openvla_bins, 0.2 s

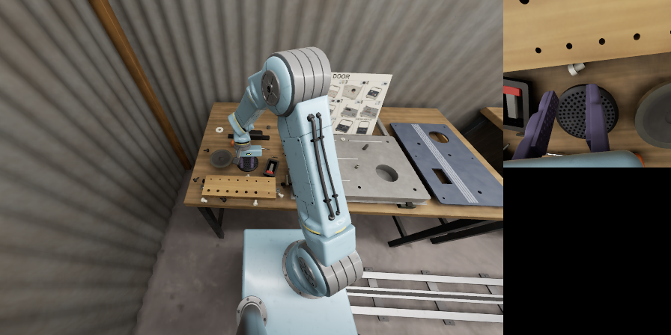R -37 -11 724, 0 79 61, -100 2 -2, 32. Base. Head 0 55. Camera 665, 0 -57 -82

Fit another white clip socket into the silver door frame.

128 134 137 133 127 127 113 128 128 128 128 128
